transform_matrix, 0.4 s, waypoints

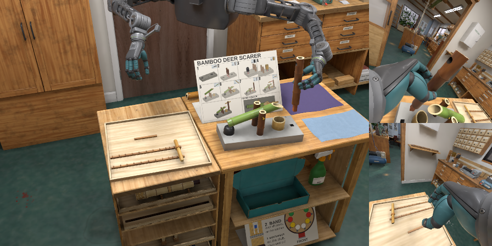R 679 65 1037, 6 31 -95, 100 5 8, 48, tips 15 15 124, 21 78 126, 4 78 125, -13 79 121. L 355 637 992, 70 -57 -43, -65 -76 -5, 26, tips 14 -27 125, 23 -68 125, 6 -68 125, -10 -44 55. Base. Camera 1784 930 1786, -70 -42 -58, -51 86 -2
right matrix: -0.070 0.996 0.058 0.679 0.950 0.049 0.308 0.065 0.304 0.077 -0.950 1.037; gripper: 0.048; thumb: 0.015 0.015 0.124; index: 0.021 0.078 0.126; middle: 0.004 0.078 0.125; ring: -0.013 0.079 0.121
left matrix: 0.294 -0.650 0.701 0.355 -0.313 -0.759 -0.571 0.637 0.903 -0.051 -0.427 0.992; gripper: 0.026; thumb: 0.014 -0.027 0.125; index: 0.023 -0.068 0.125; middle: 0.006 -0.068 0.125; ring: -0.010 -0.044 0.055
base: 0.000 0.000 0.000

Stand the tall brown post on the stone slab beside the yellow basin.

right matrix: -0.067 0.996 0.056 0.679 0.953 0.048 0.299 0.064 0.295 0.074 -0.953 1.037
left matrix: 0.311 -0.618 0.722 0.349 -0.254 -0.786 -0.563 0.642 0.916 -0.009 -0.401 0.924; gripper: 0.011; thumb: 0.016 -0.049 0.118; index: 0.023 -0.058 0.123; middle: 0.005 -0.058 0.121
